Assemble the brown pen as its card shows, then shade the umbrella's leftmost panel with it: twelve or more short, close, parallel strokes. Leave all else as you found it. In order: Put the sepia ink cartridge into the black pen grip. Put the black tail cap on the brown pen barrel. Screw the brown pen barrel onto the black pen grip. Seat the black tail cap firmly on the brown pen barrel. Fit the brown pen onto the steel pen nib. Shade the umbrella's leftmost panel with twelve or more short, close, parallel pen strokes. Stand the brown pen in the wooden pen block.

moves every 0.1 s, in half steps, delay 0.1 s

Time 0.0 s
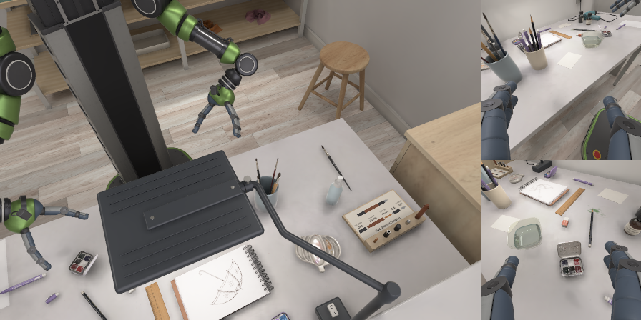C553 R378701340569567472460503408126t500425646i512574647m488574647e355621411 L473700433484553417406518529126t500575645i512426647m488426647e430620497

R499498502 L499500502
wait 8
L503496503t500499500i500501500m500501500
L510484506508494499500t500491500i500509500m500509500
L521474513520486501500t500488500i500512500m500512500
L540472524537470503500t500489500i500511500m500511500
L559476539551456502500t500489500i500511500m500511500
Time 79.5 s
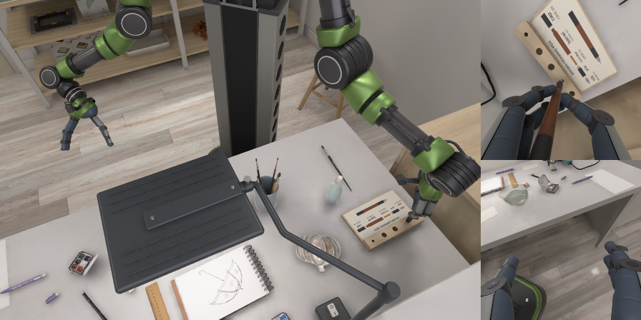C553 R367707427507567426400503493126t500425646i512574647m488574647e418627480 L613705361504599489507511599000t500506645i512485647m488500643e557619411

L492498501503368501500
L494498500503368501500
L493498498501368502500
L495498498501368502500
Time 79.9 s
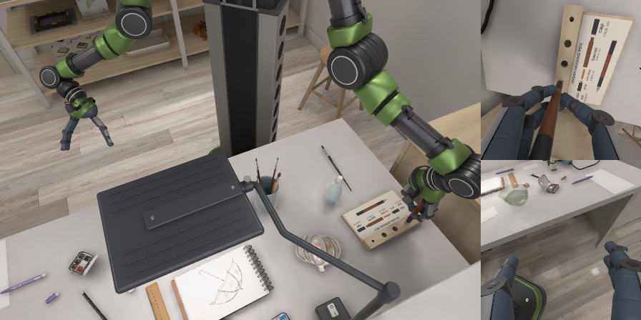C553 R367707427507567426400503493126t500425646i512574647m488574647e418627480 L612705361510599496435510575000t500506645i512485647m488500643e563616408

L497498497501368502500
L498498494501366502500
L498498494501366502500
L498498494500368500500
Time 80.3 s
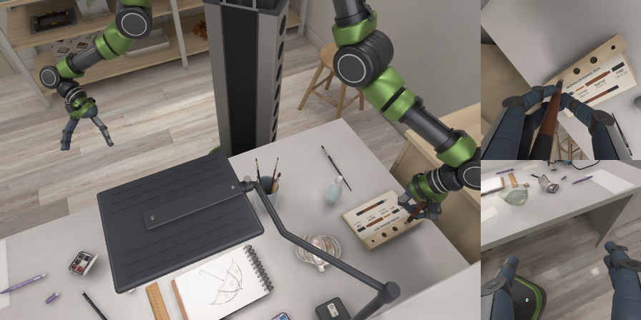C553 R367707427507567426400503493126t500425646i512574647m488574647e418627480 L611705360509599505401509506000t500506645i512485647m488500643e564617411

L499498496500368500500
L500498496500368500500
L503498497498368501500
L503500497498368501500
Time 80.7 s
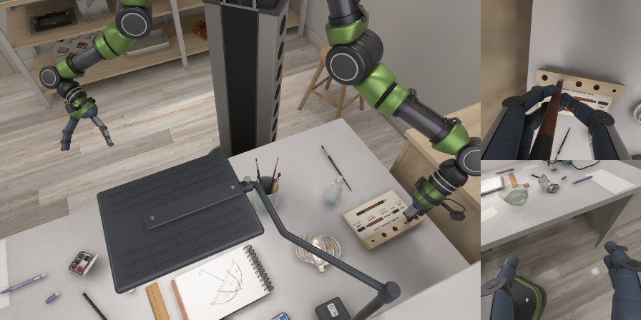C553 R367707427507567426400503493126t500425646i512574647m488574647e418627480 L612705359502599511433510427000t500506645i512485647m488500643e559621418

L506500498500368500500
L506500500500368500500
L506502500500380500500
L504506500497396499500
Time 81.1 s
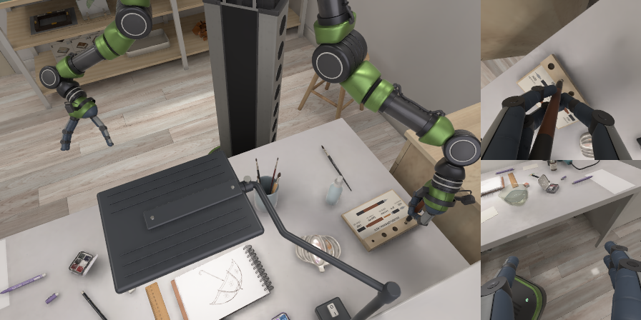C553 R367707427507567426400503493126t500425646i512574647m488574647e418627480 L612705359494599511495510401000t500506645i512485647m488500643e552624423

L503510501499430498500
L501512502499466498500
L497514503500512500500
L493516505500548500500
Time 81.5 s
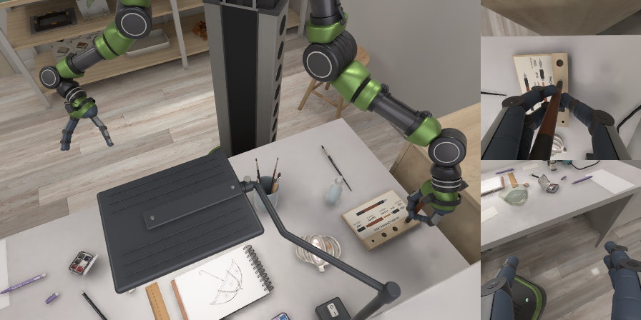C553 R367707427507567426400503493126t500425646i512574647m488574647e418627480 L613707358492599507533510406000t500506645i512485647m488500643e550624425

L491516505500586500500
L490516508500612500500
L490516508501628502500
L490514508499634503500
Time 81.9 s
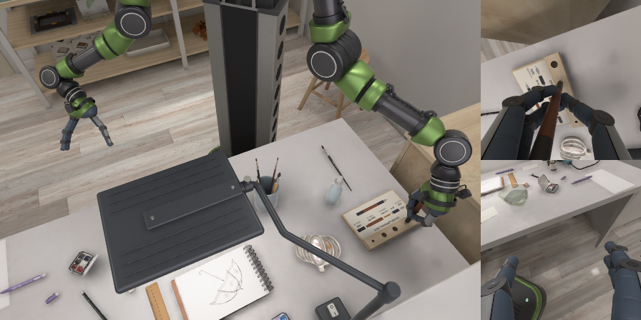C553 R366707427507567426400503493126t500425646i512574647m488574647e418627480 L612707358497599510484510402000t500506645i512486646m488500643e555623421

L493514509499634503500
L494514511499636503500
L495514510501636502500
L496514512501636502500
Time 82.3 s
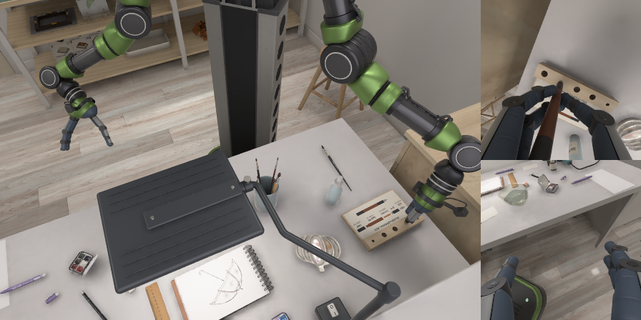C553 R366707427507567426400503493126t500425646i512574647m488574647e418627480 L611707359506599509419510442000t500506645i512486646m488501643e561619415

L498514511501634502500
L500514511501634504500
L502514510501636504500
L504514509501636502500
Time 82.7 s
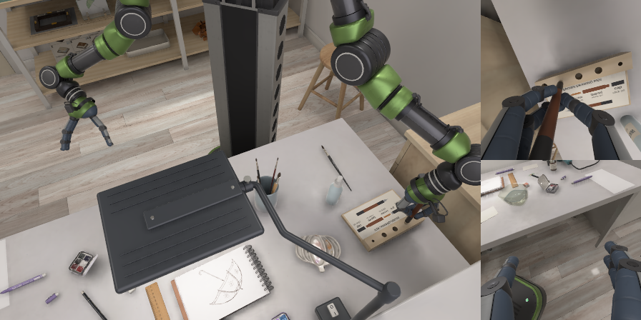C553 R366707427507567426400503493126t500425646i512574647m488574647e418627480 L611707361511599501404510527000t500506645i512486646m488501643e565616409

L505514509501636502500
L505514507501634502500
L504514505501634502500
L506514504501634502500
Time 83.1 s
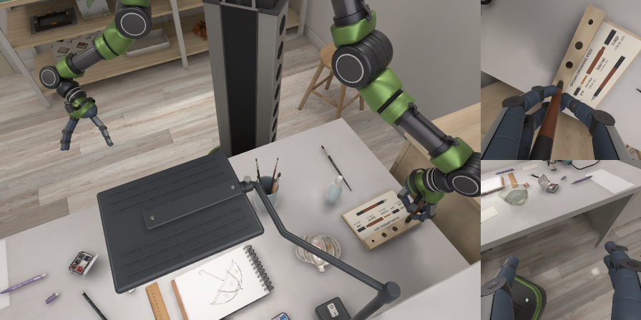C553 R367707427507567426400503493126t500425646i512574647m488574647e418627480 L612707362509599493452511587000t500506645i512486646m488501643e562616408

L505514502500636500500
L504514500502636499500
L504514499502636499500
L503514497502636499500
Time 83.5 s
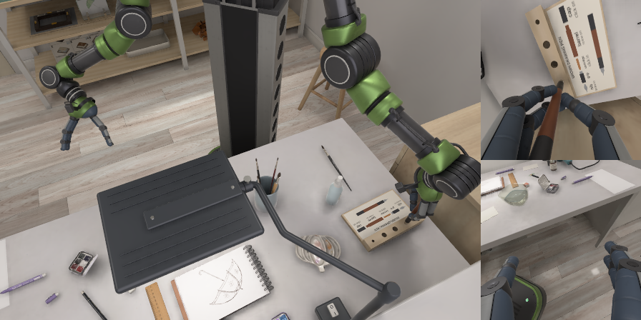C553 R367707427507567426400503493126t500425646i512574647m488574647e418627480 L614707362502599488529511595000t500507645i512486646m488501643e556620412

L501514497500636500500
L501514497500634500500
L499516496500634500500
L499516496500634500500
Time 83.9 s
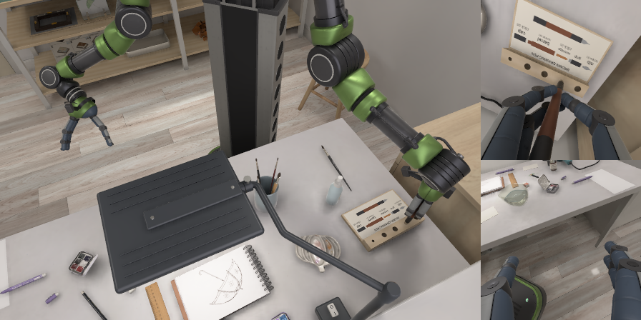C553 R367707427507567426400503493126t500425646i512574647m488574647e418627480 L614707361494599490583511555000t500507645i512486646m488501643e550623419

L496514495500634500500
L495514498500630500500
L495516498500620500500
L495514498498606501500
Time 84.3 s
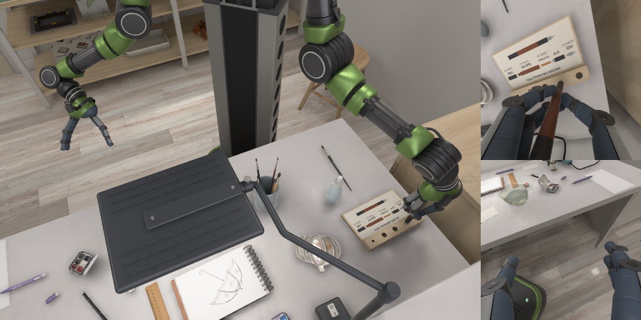C553 R367707427507567426400503493126t500425646i512574647m488574647e418627480 L614707359489599498596511472000t500507645i512486646m488501643e547625424

L496514500498574501500
L497514503498540501500
hold
hold
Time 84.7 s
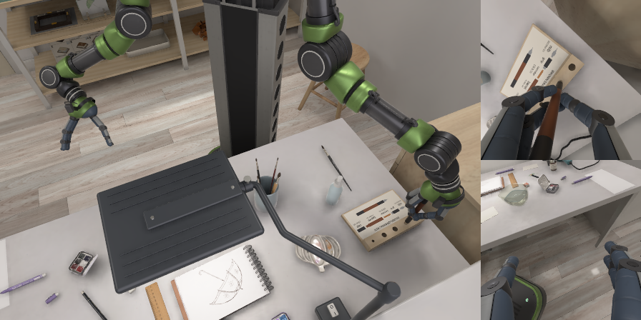C553 R367707427507567426400503493126t500425646i512574647m488574647e418627480 L614707359489599501582510444000t500506644i512486646m488501643e547625425

hold
L495514504501502502500
L495512504
L497504503
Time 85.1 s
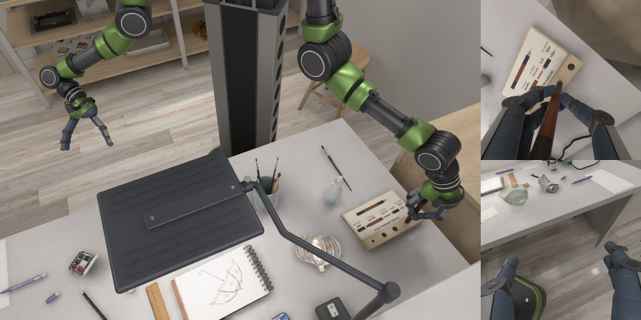C553 R367707427507567426400503493126t500425646i512574647m488574647e418627480 L614707359489599501582509443000t500506645i512486646m488500643e547625425

L497492503
L499476503
L494458502500502500500
L486442497501504497500
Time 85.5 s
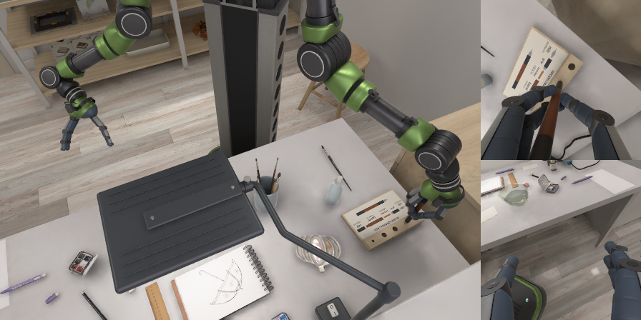C553 R367707427507567426400503493126t500425646i512574647m488574647e418627480 L614705359489599501582510443000t500506644i512485646m488500643e546625426

L464442490500510494500
L432454479499520487500
L400470470498526484500
L382482466495530481500
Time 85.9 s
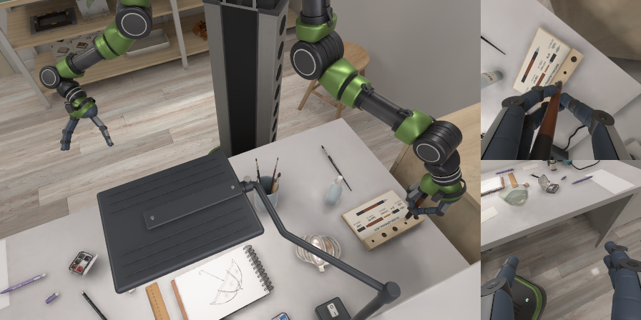C553 R367707427507567426400503493126t500425646i512574647m488574647e418627480 L606696356494600502577506437000t500506644i512485646m488500643e539627431

L376488468491532482500
L373492472485532484500
L374492473483530489500
L373492476479528495500
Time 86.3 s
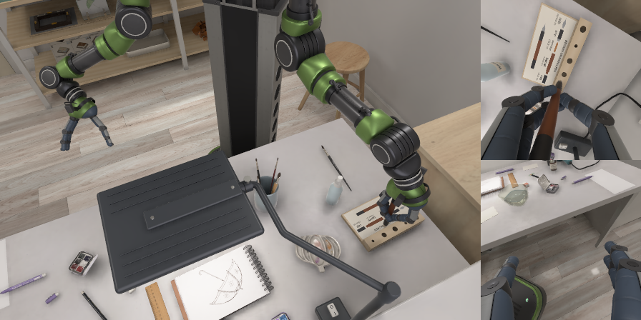C553 R367707427507567426400503493126t500425646i512574647m488574647e418627480 L585694350505600496564494424000t500506644i512485646m488500643e530627442

L376490477475526503500
L376490477472522511500
L377488475473518519500
L379488474473516525500
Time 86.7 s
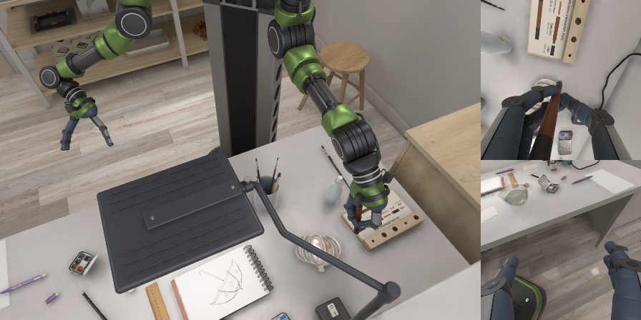C553 R367707427507567426400503493126t500425646i512574647m488574647e418627480 L563692345503598482553483417000t500506644i512485646m488500643e528627453

L380490471475514529500
L380494471478512532500
L379500469482512532500
L379506469487512533500
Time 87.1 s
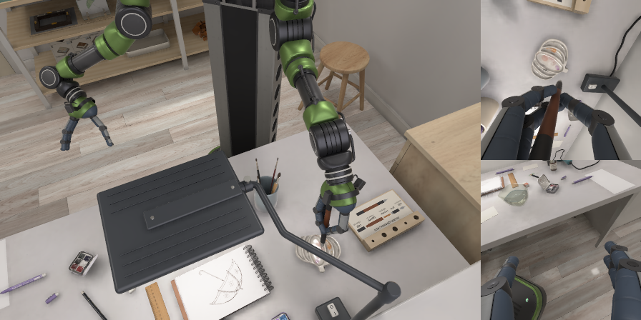C553 R367707427507567426400503493126t500425646i512574647m488574647e418627480 L542691340485594469549479415000t500506644i512485646m488500643e530626456

L377512470493514531500
L378516472496514529500
L379520474501516525500
L383526479504516522500
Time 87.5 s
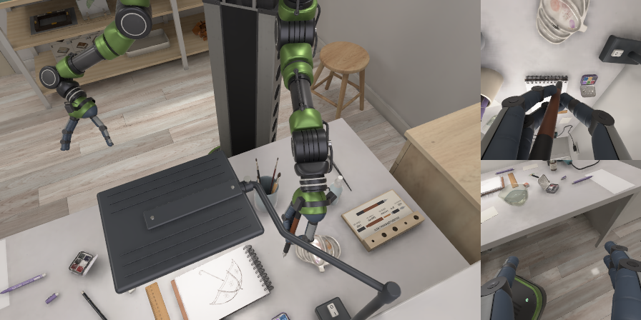C553 R367707427507567426400503493126t500425646i512574647m488574647e418627480 L517693334465588467544484412000t500506644i512485646m488500643e532627452

L390528482505514519500
L404528490506512515500
L422524493506510510500m500503499
L445518497505508507500
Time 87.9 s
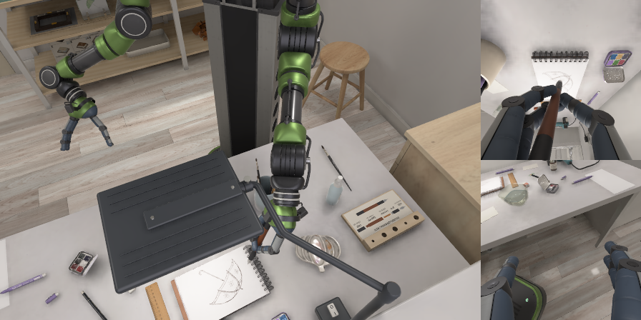C553 R367707427507567426400503493126t500425646i512574647m488574647e418627480 L501698332456585473539491408000t500506644i512485646m488500643e532627445

L468514500504506505500
L483508500
L494506500
hold
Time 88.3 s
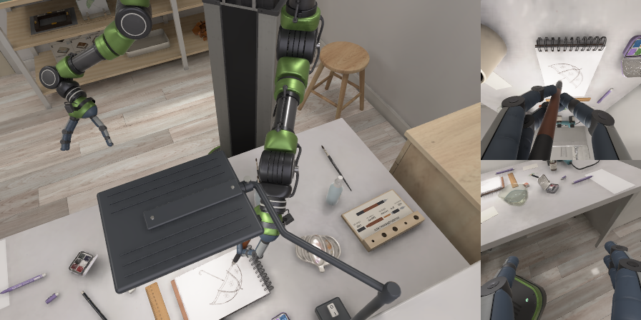C553 R367707427507567426400503493126t500425646i512574647m488574647e418627480 L495700332453585476536493407000t500506644i512485646m488501643e532627442

L501502502
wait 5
L503498501
hold
hold
L510506492
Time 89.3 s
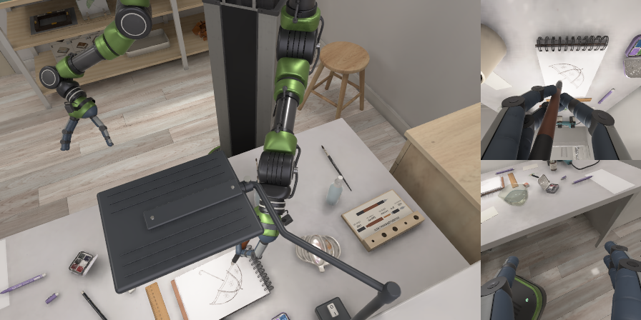C553 R367707427507567426400503493126t500425646i512574647m488574647e418627480 L495700332453585476536494407000t500506644i512485646m488501643e532627442

L518514485
L523520476
L525524475t500491496i500513495
L521526481499500498500
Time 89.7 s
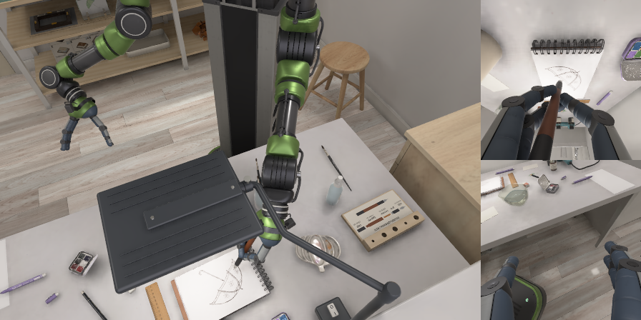C553 R367707427507567426400503493126t500425646i512574647m488574647e418627480 L498704328453585476536494407000t500506644i512486646m488501643e531627438

L515522488
L507514495
hold
hold
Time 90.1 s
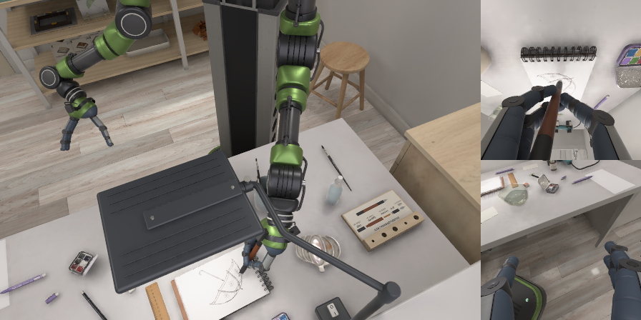C553 R367707427507567426400503493126t500425646i512574647m488574647e418627480 L500707327453585476536493407000t500506645i512486646m488501643e531627435

hold
hold
L503502501
L503504501
L501504502
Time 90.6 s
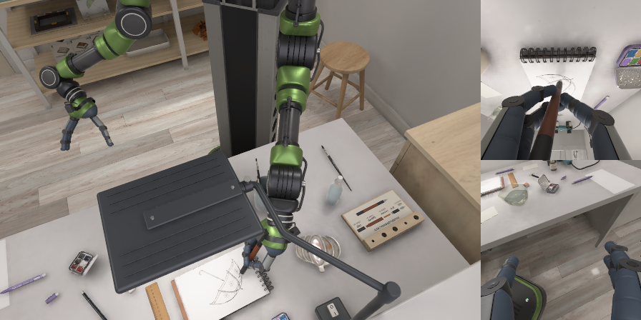C553 R367707427507567426400503493126t500425646i512574647m488574647e418627480 L500707327453585476536493407000t500506645i512486646m488501643e531627435

L501504502
L501504502
L503504501
hold
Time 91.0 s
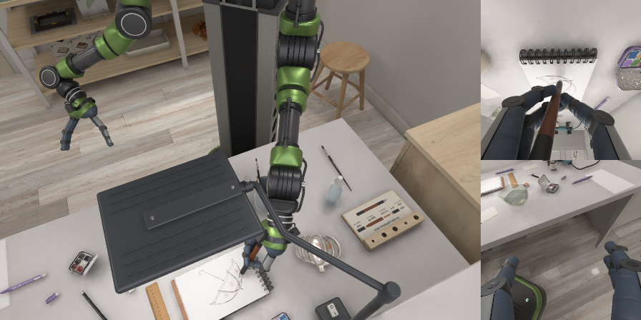C553 R367707427507567426400503493126t500425646i512574647m488574647e418627480 L500708327453585476536493407000t500506645i512486646m488501643e531627435

L503502503
hold
hold
Li500509497m500501500
Lt500493497i500508498m500499501
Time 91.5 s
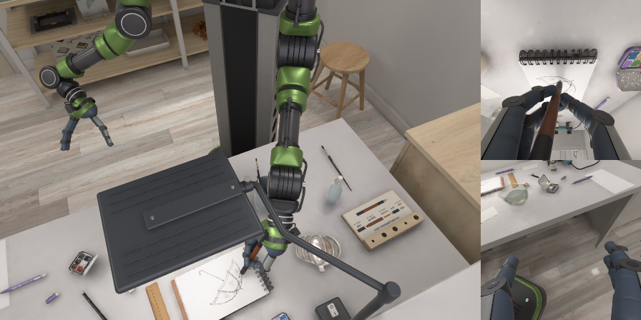C553 R367707427507567426400503493126t500425646i512574647m488574647e418627480 L500708327453585476536493407000t500506645i512486647m488500644e531627435

L501502502500502500500t500492496m500499500
Lt500491495i500510496m500501499
L501498502500500500500t500490495i500511496m500502499
Lt500489495i500512496
Lm500502499
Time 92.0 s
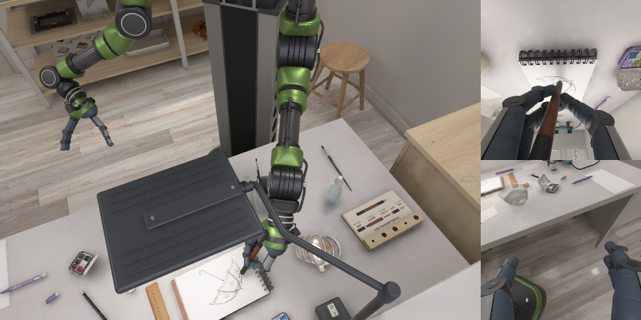C553 R367707427507567426400503493126t500425646i512574647m488574647e418627480 L500708327453585475535493407000t500506644i512486647m488500644e531627435

L500500500
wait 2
L503500501t500490495i500511496
L507502506t500493497i500508497m500499501
L511502511m500499500
